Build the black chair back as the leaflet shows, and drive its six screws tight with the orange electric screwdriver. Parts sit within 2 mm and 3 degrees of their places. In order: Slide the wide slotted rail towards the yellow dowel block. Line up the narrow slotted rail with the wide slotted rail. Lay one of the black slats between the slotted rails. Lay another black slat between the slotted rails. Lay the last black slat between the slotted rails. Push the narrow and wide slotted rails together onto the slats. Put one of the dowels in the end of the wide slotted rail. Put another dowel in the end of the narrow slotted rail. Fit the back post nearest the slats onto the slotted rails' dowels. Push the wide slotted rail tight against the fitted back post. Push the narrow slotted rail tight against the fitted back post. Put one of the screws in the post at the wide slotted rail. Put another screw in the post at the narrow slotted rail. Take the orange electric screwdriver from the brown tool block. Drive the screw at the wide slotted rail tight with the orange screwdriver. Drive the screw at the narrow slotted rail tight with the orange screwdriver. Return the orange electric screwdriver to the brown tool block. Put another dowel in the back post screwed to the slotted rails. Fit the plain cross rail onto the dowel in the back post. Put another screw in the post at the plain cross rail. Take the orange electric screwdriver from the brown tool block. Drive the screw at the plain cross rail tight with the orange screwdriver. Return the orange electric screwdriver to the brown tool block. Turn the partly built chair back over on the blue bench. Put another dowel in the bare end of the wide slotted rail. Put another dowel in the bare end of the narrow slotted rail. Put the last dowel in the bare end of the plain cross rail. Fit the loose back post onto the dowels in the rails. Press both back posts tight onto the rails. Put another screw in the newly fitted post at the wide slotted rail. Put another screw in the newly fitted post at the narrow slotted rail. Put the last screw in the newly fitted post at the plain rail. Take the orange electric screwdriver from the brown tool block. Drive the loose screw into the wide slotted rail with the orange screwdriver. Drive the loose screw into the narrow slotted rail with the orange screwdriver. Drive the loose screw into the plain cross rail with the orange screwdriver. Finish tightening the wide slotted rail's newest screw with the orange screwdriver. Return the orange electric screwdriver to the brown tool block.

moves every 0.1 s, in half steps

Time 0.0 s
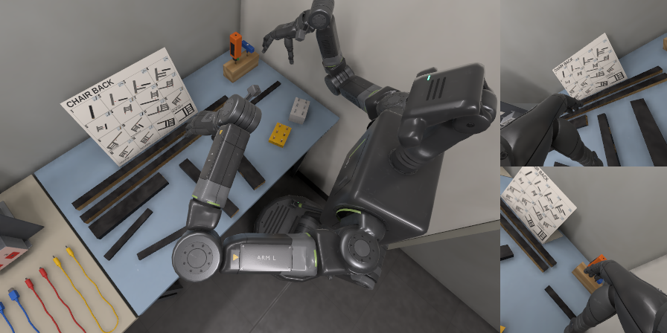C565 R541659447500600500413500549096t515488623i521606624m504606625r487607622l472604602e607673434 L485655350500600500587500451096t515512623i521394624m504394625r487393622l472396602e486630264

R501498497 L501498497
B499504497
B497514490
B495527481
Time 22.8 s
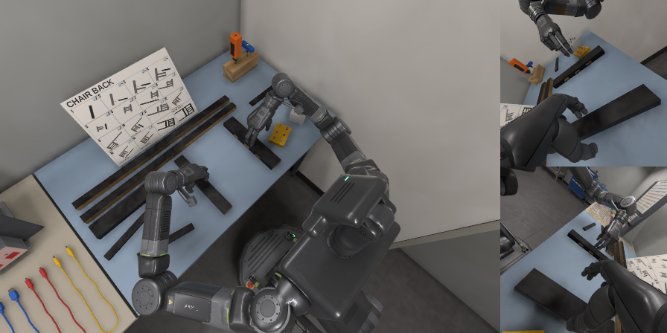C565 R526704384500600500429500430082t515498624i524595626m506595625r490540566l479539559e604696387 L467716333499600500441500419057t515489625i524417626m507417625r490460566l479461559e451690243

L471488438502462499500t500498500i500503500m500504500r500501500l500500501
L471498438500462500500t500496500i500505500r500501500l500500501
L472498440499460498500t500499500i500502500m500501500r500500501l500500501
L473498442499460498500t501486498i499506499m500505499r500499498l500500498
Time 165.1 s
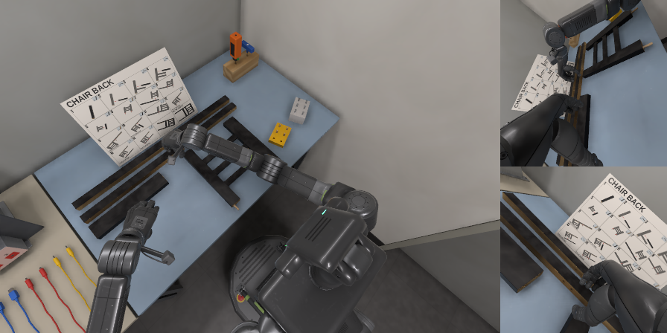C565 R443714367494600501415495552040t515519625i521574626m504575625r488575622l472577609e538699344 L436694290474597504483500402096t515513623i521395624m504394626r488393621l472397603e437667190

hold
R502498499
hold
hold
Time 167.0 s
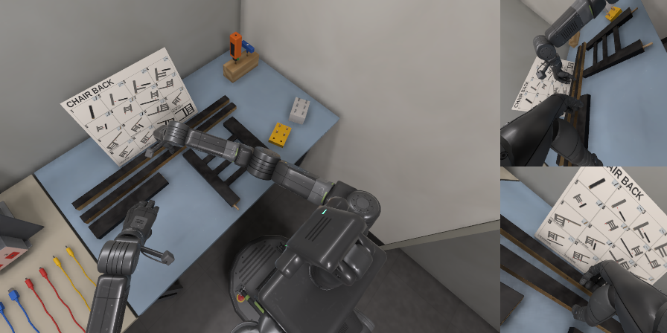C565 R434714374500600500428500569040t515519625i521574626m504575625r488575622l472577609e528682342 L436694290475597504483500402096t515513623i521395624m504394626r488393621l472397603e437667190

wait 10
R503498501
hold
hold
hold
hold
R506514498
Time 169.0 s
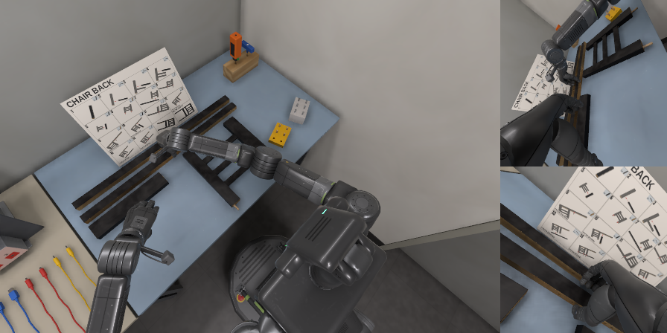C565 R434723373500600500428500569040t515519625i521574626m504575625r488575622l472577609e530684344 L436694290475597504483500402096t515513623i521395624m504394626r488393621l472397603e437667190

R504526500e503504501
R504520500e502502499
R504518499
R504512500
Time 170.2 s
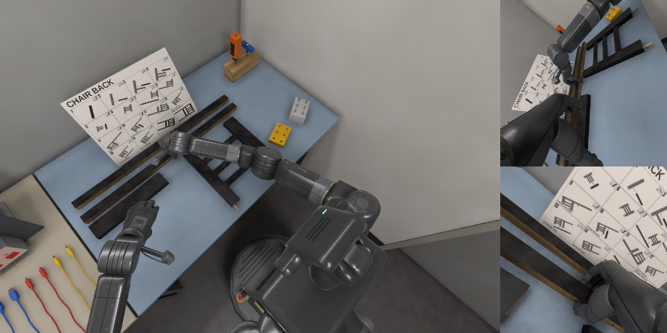C565 R435728373500600500428500569030t515524625i521570626m504568626r488568622l472569609e531686344 L436694290475597504483500402096t515513623i521395624m504394626r488393621l472397603e437667190

Rt501517495i500489497m500496497r500498499l500494500
Rt503533487i500480494m500492496r500496499
Rt505544479i499477491m501488495r500494498
Rt505542480i499480493l501497499
Ri499479493m501487496r501493498l501496499
hold
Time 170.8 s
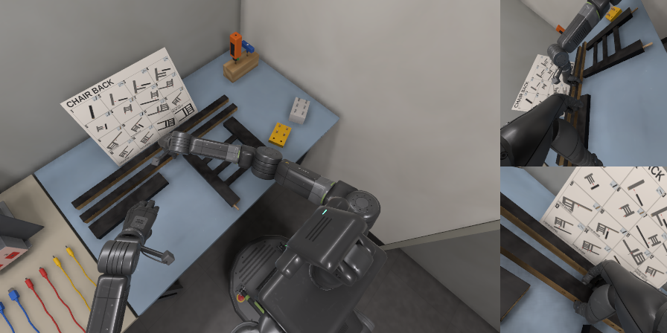C565 R435727373500600500428500569024t515527624i520564625m504568625r487568622l472565609e531686344 L436694290475597504483500402096t515513623i521395624m504394626r488393621l472397603e437667190

Rm500487495l500497500
hold
hold
R504500500
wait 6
R506476500e500478511 L507490506499498498500t500493502i500504501m500502500r500502500l500502501
R507448497e503460523 L511482513498494494500t500487502i500511501m500507500r500508500l500506503
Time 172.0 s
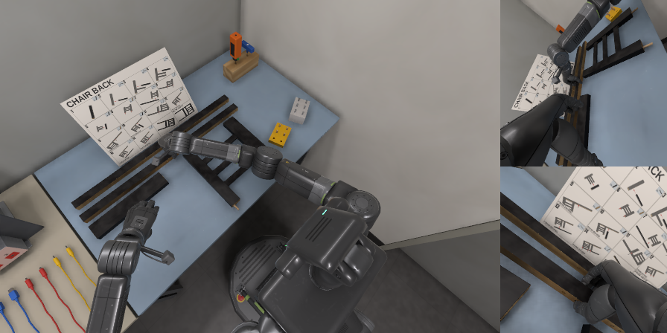C565 R435727373500600500428500569024t515527624i519564625m504567625r488567622l472565609e532685345 L436694290475597504483499401096t515512623i521395624m504394626r488394621l472397603e437667191

R507422495e503448523 L513478516498492494500t500483502i500515501m500512500r500512500l500510505
R510416492503500501500e503456518 L515478516497492493500t500487500i500512500m500511500r500512500l500511504
R516410487507498508500t502541480i501478492l500498500e519474527 L516474517497490493500t500491500i500511500m500511500r500512500l500512503
R528414483514496514500e535492540 L516474519494488491500t500491500i500505500m500511500r500512500l500507501
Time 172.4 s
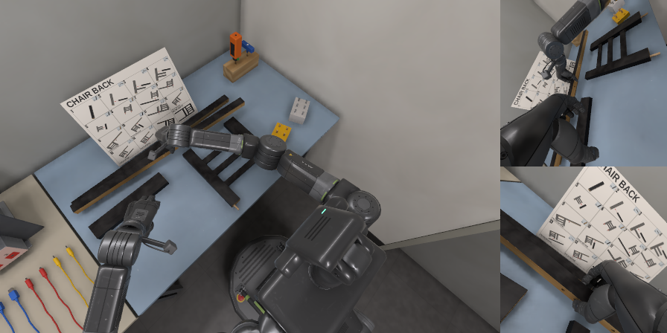C565 R437711371498600503428497569023t518528624i519565625m504567625r488565621l472563609e534677351 L439689294480598500489498401070t515494625i521412625m504407626r488408622l473412609e435665197

R535426480521496520500e548504545 L518472523494488491500t500494500i500505500m500512500r500510500l500504500
R540440476525494525500e552512544 L519470525496488489500i500504500m500505500r500505500
R541448473526492526500t500541480i500479492l500499500 L519468525496488491500t500501500i500501500m500500499r500503500
R541450473526492526500 L518468523496488491500t501493499i500504500m500501499
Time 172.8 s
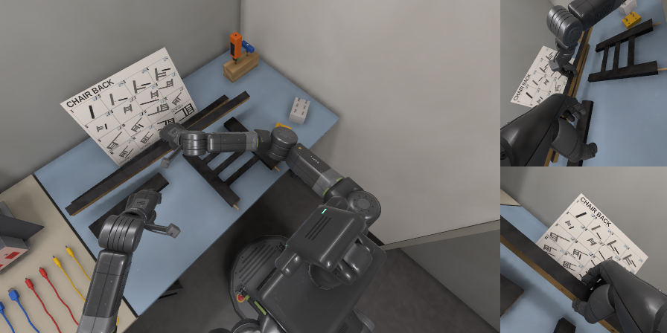C565 R443698367481596520427473563023t518527624i521565625m504567625r488565621l472563609e545679360 L442683299488599495498495400057t515488625i521417625m504416626r488417622l473416609e433662206

R539452474527494526500e541524522 L518470523496488489500t500499500i500501500m500502500
R538456476527494526500 L518470523496488489500t500492499i500505500m500503500
R536460477527494526500t499542480 L519470525496488491500t500503500i500500499
R535462480527492526500 L519470525496488491500i500499500
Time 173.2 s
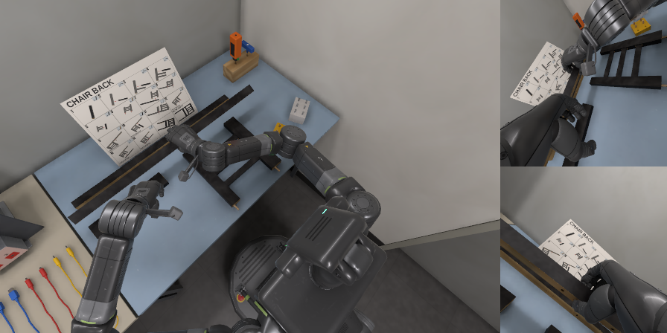C565 R450688363463585537432448552023t518527624i521564625m504567625r488565621l472564610e554683365 L446678304496600492506492401049t515483624i521421625m504418625r488418622l473416609e433659214

R533464480526492526500 L518470523494488491500i500498500
R533468480526494526500 L518470523494488490500t500502500
R532470479527494526500e533514513 L519470525496488489500
R531472481527494526500e532512511 L518470523496488491500
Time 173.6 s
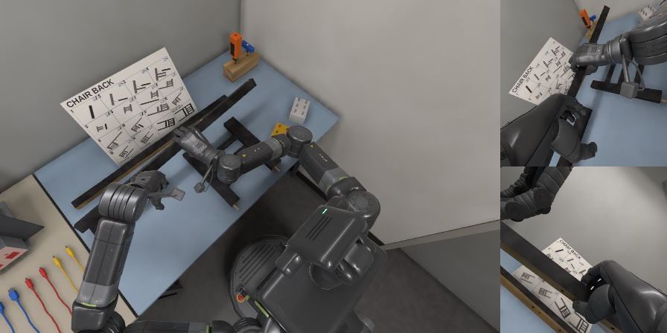C565 R456681359446568550442427536023t517527624i521564625m504567625r488566621l472564610e561687368 L450672309504599488514487402054t515488624i521419625m504419625r488418622l473416609e433655222

R529474482527494526500t499542480i499480493m501489496l501498499e532514509 L518470523496488491500
R529474482527492526500 L518470523496488491500
R528476483527492526500 L518472523496488491500
R528478484527494526500 L518470523496488489500
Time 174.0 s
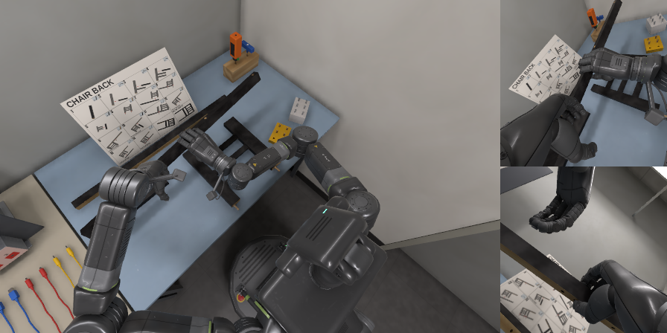C565 R461676355433545559455412516024t516527624i521564625m504567625r488566621l473564609e568690369 L453666313513598485522483404054t515488624i521419625m504419625r488418622l473416609e434651230

R528478484526494526500 L518470523496488489500
R526478485526494526500e527514504 L517470521496488491500
R526478485528494528500e526510505 L518470523496488491500
R526476485528494528500e525510503 L518470523496488489500
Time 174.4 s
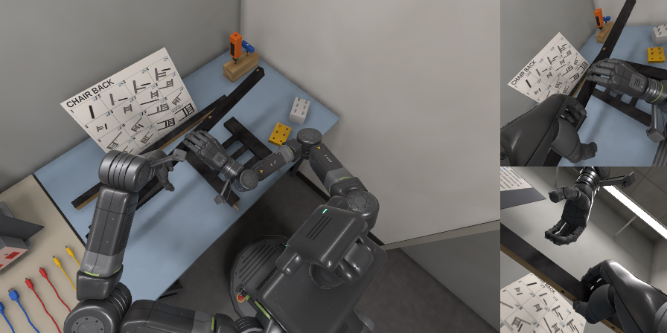C565 R466671352424519562472404496024t516527624i521564625m504567625r488566621l473565609e574694370 L457660318522596484529478407054t515488624i521419625m504419625r488418622l473416609e437647237

R525478486527492526500e524510501 L518470523496488489500
R525480486527492526500e522508502 L517470521496488491500
R525478486527494526500e516504502 L517470521496488491500
R525478486527494526500e512502502 L517470521496488491500
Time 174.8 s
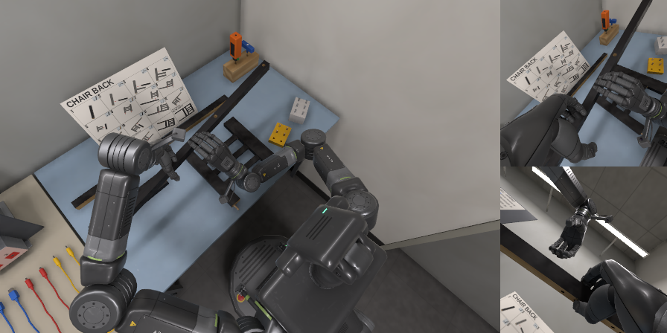C565 R471666349420493559491403476024t516527624i521564625m504567625r488566621l473565609e579695370 L461654323530594483535472410054t515488624i521419625m504419625r488418622l473416609e440642243

R523478487528494528500e510498503 L517472521496488491500
R523480487528494528500 L517472521496488491500
R523476487527494526500 L517470521496488489500
R523476487527494526500 L517470521496488489500
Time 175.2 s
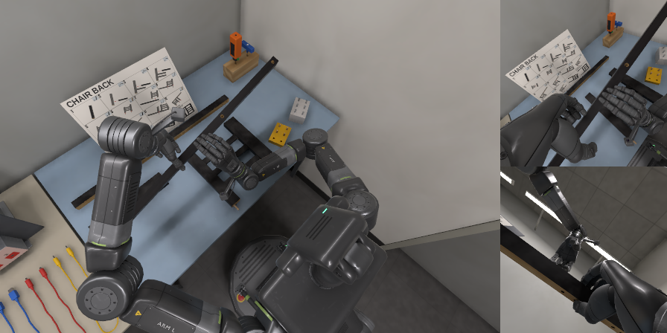C565 R475661346421466551510411456024t516527624i521564625m504567625r488566621l473565609e581695371 L464648328539590483540466415054t515488624i521419625m504419625r488418622l473416609e444638249

R523476487527492526500 L517470521496488491500
R521476487526492526500 L516472519496488491500
R521476487526494528500t499542479i499481493 L516472519496488491500
R520476486528494528500e487480505 L516472519496488489500
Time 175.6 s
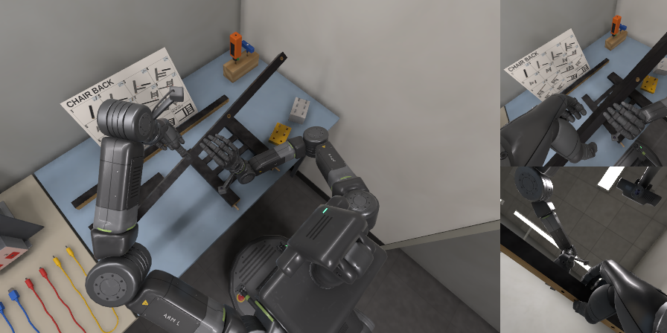C565 R480656343428443538529425441024t516527624i521564625m504567625r488566621l473565609e580693371 L468642333547587483545461420054t515488624i521419625m504419625r488418622l473416609e448634255

R520476486527494526500e485476506 L516472519496488491500
R519474488527494526500 L515474516497490493500
R517478489525494525500 L511480513497492493500e520478513
R515480490521494520500 L508484510498494494500e517478506
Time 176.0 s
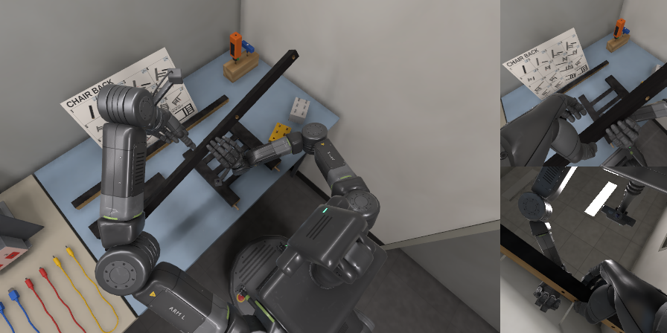C565 R485651340438424521544444429024t515527624i520564625m504567625r488566621l472565609e577688372 L471638337554583484548455425054t515488624i521419625m504419625r488418622l473416609e453630260

R512482491514496514500 L507486506499494496500e514482509
R507488495510498509500 L509488505499494496500e512488504
L505490502
R501494497
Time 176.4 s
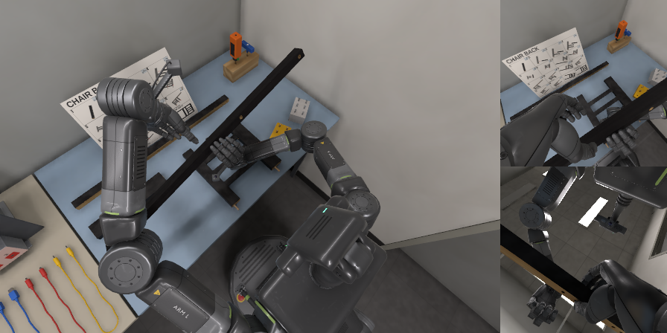C565 R486649339444419514549454426024t515527624i520564625m504567625r488566621l472565609e576687373 L472635339556581486549453427054t515488624i521419625m504419625r488418622l473416609e455627260

hold
hold
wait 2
L500498496
R499496496 L500498494
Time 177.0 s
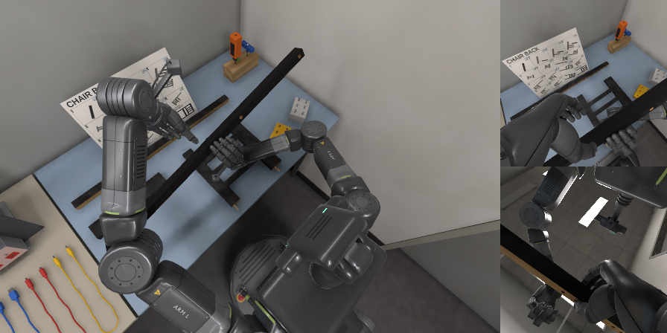C565 R486649339443419514549453426024t515527624i520564625m504567625r488566621l472565609e576687373 L472635339556581486549453427054t515488624i521419625m504419625r488418622l473416609e455627260

hold
hold
hold
L513516495498500501500
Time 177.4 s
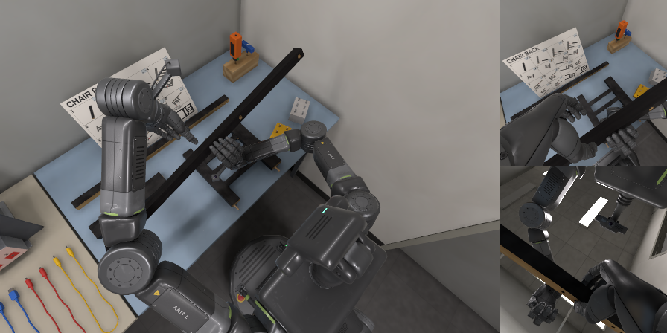C565 R486649339443419514549453426024t515527624i520564625m504567625r488566621l472565609e576687373 L472635338556581486549453427054t515488624i521419625m504419625r488418622l473416609e455627260

L524532490495498504500
L528536489493498505500
L528532489
Rt501542479i500482494 L524530490498500501500
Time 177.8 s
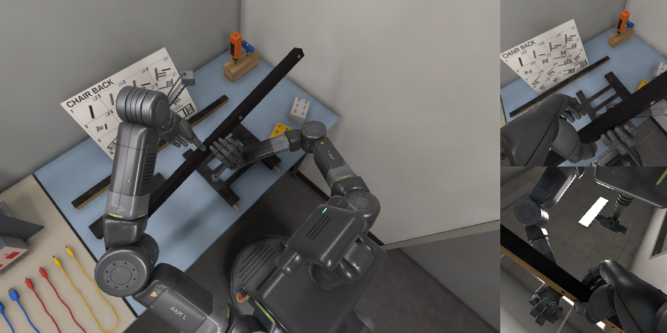C565 R486649339443419514549453426024t515527624i520564625m504567625r488566621l472565609e576687373 L477643337554582483551452429054t515488624i521419625m504419625r488418622l473416609e452630259

L520526492
L517524493
L517520493
L510512494
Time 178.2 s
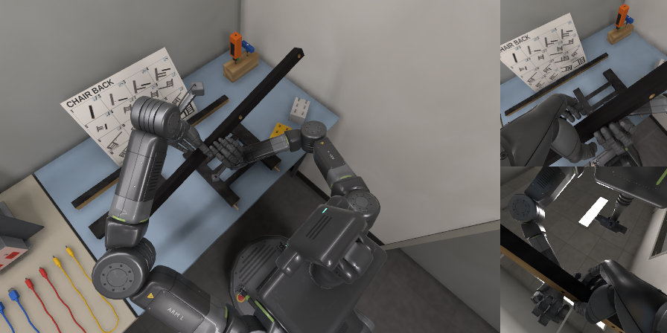C565 R486649339443419514549453426024t515527624i521564625m504567625r488566621l472565609e576687373 L481648336554582483551452429054t515488624i521419625m504419625r488418622l473416609e450633258

hold
hold
Lt500497500i500503500m500502500r500503500l500503500
Lt500495500i500505500m500505500r500505500l500505500
Lt500495500i500505500l500505500
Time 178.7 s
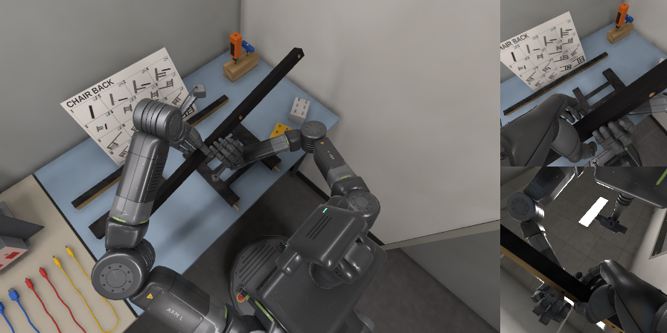C565 R486649339443419514549453426024t515527624i521564625m504567625r488566621l472565609e576687373 L481649335554582483551452429052t515487624i521420625m504420625r488420622l473418609e450634257

Lt500496500i500505500m500505500r500505500l500505500
Lt500496500i500505500m500504500r500505500l500505500
Lt500496500i500505500m500504500r500505500l500505500
Lt500496500i500505500m500504500r500505500l500505500
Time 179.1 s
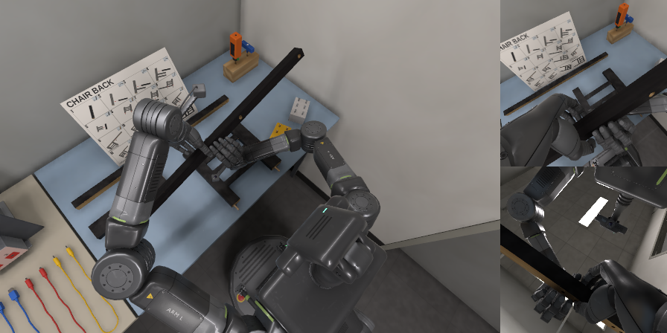C565 R486649339443419514549453426024t515527624i521564625m504567625r488566621l472565609e576687373 L481649335554582483551452429039t515481624i521427625m504426625r488427622l473425609e450634257

Lt500496500i500505500m500504500r500505500l500505500
Lt500496500i500505500m500504500r500505500l500505500
Lt499496500i500505500m500504500r500505500l500505500
Lt499496500i500500499m500504500r500505500l500505500
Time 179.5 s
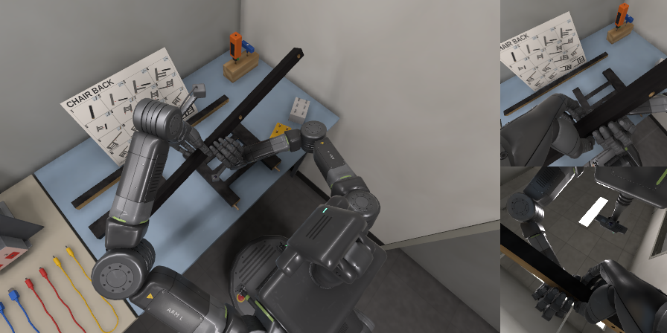C565 R486649339443419514549453426024t515527624i520564625m504567625r488566621l472565609e576687373 L481649335554582483551452429030t515477624i521432626m504431625r488432622l472431609e450634257

Lt500501500i500499500m500504500r499500500l500505500
Lm500502500r500499500l500505500
Lt501483496i500509499m500503499r500503499l500501500
Lt503465488i499518495m500507497r500505499l501502500
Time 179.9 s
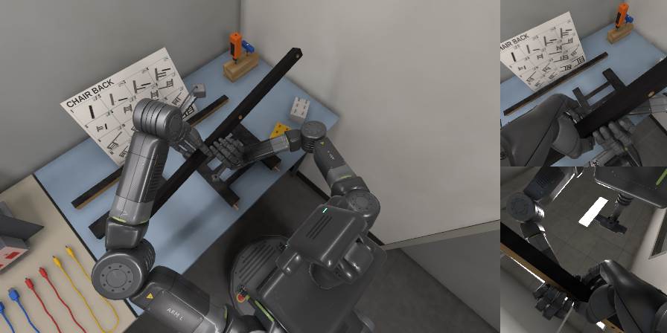C565 R486649339443419514549453426024t515527624i520564625m504567625r488566621l473565609e576687373 L481649335554582483551452429029t515477624i521432625m504433625r488433622l472435609e450634257

Lt505455479i499524491m500511495r500506498
Lt505457480r501506498l501503499
Lt505457480i500524491m500512496r501507498l501504499
R500496496 Lr501506498
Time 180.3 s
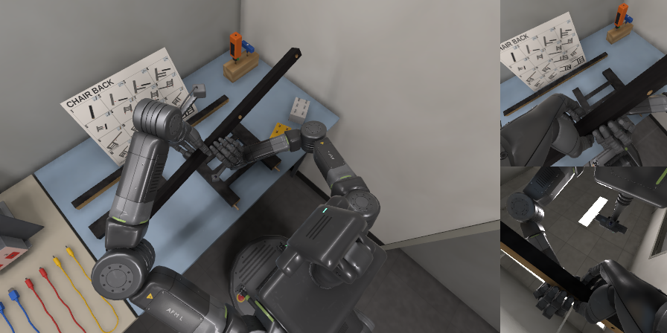C565 R486649339443419514549453426024t515527624i520564625m504567625r488566621l473564609e576687373 L481649335554582483551452429025t516474624i521434625m504434625r488434622l472435609e450634257

Li499524491l500502500
Lt504457479
Rt499533487i500486496m500491497r500495499l500498500
Rt499512497i500495499m500497499r500498500l500499500 Ll501503499
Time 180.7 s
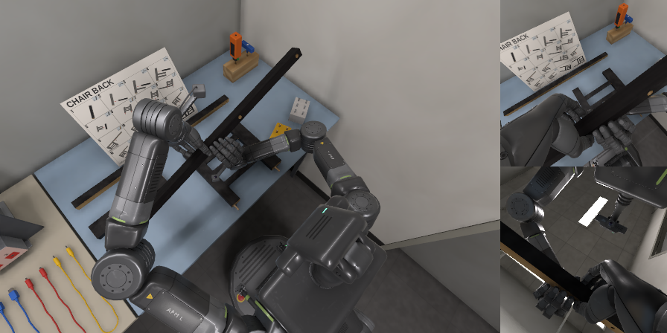C565 R486649339443419514549453426024t516527624i520564625m504567625r488566621l472564609e576687373 L481649335554582483551452429025t516474624i521434625m503434625r488434621l472435609e450634257

Rt500499500i500501500m500501500r500501500l500501500
Rm500502500r500502500l500502500
Rt499499500i500502500m500503500r500503500l500503500
Rt499499499i500502500m500503500r500503500l500503500
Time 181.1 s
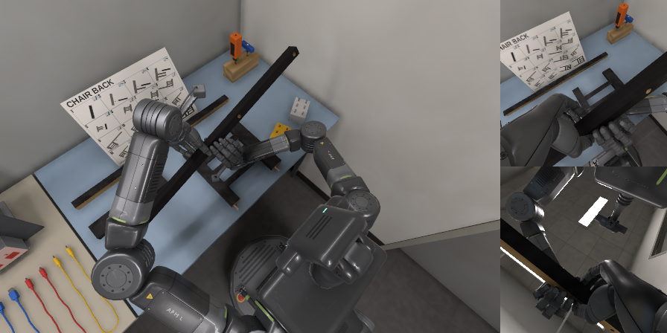C565 R486649339443419514549453426030t516523625i520567625m504569625r488568622l472567609e576687373 L481649335554582483551452429025t516474624i521433625m503434625r488434621l473436609e450634257

R501498497t499495499i500506500m500505500r500506500l500507500
Rt499491499i501513500m500510500r500511500l500513500
Rt499489500i501513500m500510500r500510500l500512500
Rt500494500m500506500l500509500 Lt502459480i499526490m501512495l499501500
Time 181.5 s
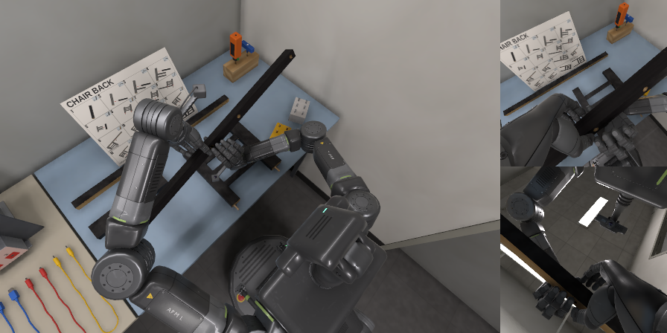C565 R486648339444419514549453426048t515515624i521578625m504578625r488578622l472578609e576687373 L481649335554582483551452429025t517473624i521432626m503434625r488434621l473437608e450634257

Rt500499500i500502500m500501500
Rt500502500
hold
Lt500459481m502513495l501501500
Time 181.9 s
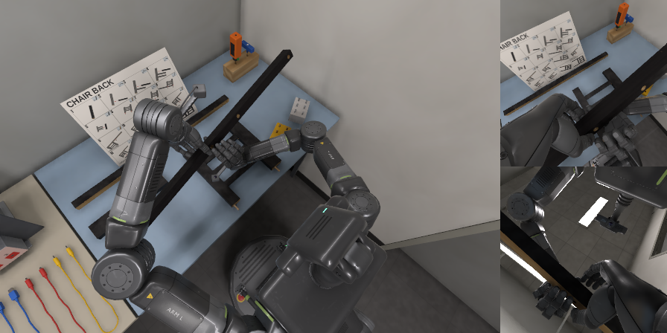C565 R486649339443419514549453426050t515514624i521580625m504579625r488580621l473582609e576687373 L481649335554582483551452429025t517473624i519432626m503434625r488435621l472437609e450634257

hold
hold
R517520493
R532540494497500499500
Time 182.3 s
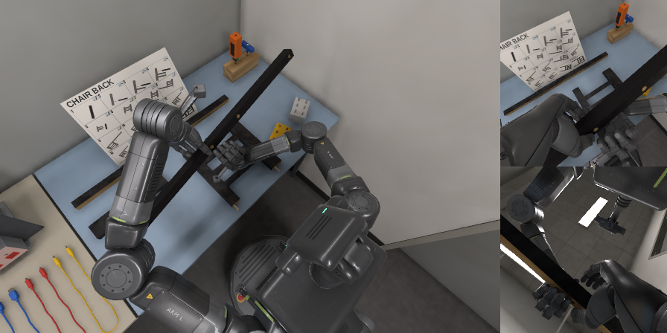C565 R488652338443419514549453426050t515514624i521580625m504579625r488580621l473582609e577687373 L481649335554582483551452429025t517473624i519433626m505434625r488435621l473437609e450634257

R541546505490502491500
R541536522480506482500 Lt499459481r500504499l500501500
R533520534475506475500
R524504540473506474500 L497496499501500502500
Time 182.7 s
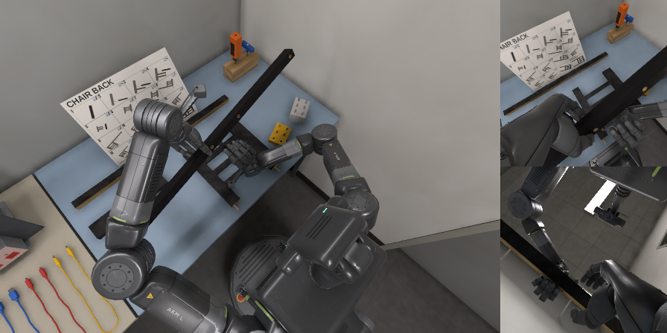C565 R495658344434430528539437433050t515514624i521580625m504579625r488580621l473582609e589691373 L481649335554582483551452429025t516473624i519433626m505434625r487435621l472437609e450634257

R518496540473506476500 L480500508502500506500
R516496541473506474500 L457504521504500511500
R516496541473508474500e551480503 L434508535507500517500
R516494541473508474500 L422510542508502520500
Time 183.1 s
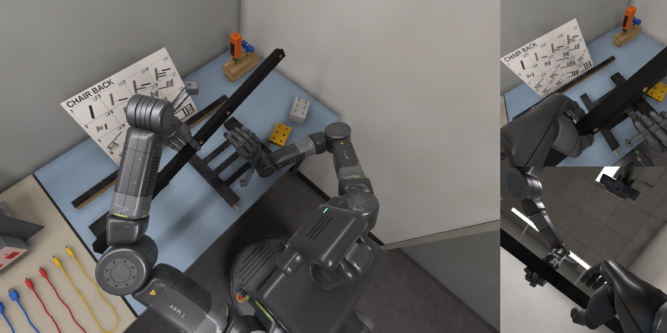C565 R498659354425451544522418446050t515514624i521580625m504579625r488580621l473582609e600688374 L471651341546587486555459427025t516473624i519433626m505434625r487435621l472437609e451634259

R516494539473506474500 L416516542511502522500e510498515
R514494542473506474500 L414524538512502525500
R514494540473506474500 L420538527513502527500t499459480m500513494
R514492540473508476500 L430556513511502528500
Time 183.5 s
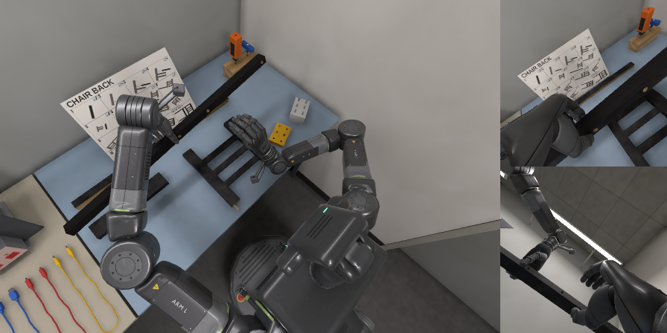C565 R501659364420476555504407464050t515514624i521580625m504579625r488580621l473582609e611683373 L453658350530595492560475424025t516473624i519433626m504434625r487434621l472437609e451635261

R513494538473508476500 L448576493511502528500
R510494537473506474500 L464586475512502525500
R508496531473506474500 L481592462511502523500e453546437
R505496528473508474500 L489592457511502522500e461538434
